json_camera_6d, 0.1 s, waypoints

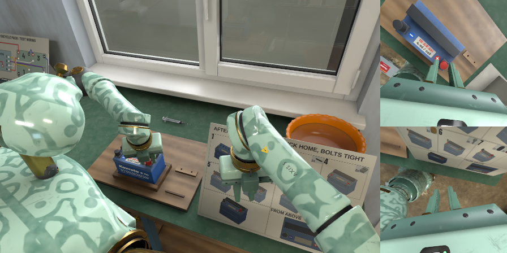R 127 162 630, 8 75 65, 100 -9 -2, 21. L -134 107 856, 3 54 84, 99 -14 5, 25. Base. Camera 772, -8 -75 -66
{"right": {"position": [0.127, 0.162, 0.630], "rotation": [-0.041, -0.653, 0.756, 0.996, -0.089, -0.023], "gripper": 0.021}, "left": {"position": [-0.134, 0.107, 0.856], "rotation": [-0.145, -0.830, 0.538, 0.989, -0.140, 0.050], "gripper": 0.025}, "base": [0.000, 0.000, 0.000]}

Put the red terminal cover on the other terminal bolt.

{"right": {"position": [0.127, 0.162, 0.629], "rotation": [-0.042, -0.662, 0.749, 0.996, -0.088, -0.022], "gripper": 0.021}, "left": {"position": [-0.135, 0.106, 0.855], "rotation": [-0.144, -0.829, 0.540, 0.989, -0.141, 0.049], "gripper": 0.024}, "base": [0.000, 0.000, -0.001]}
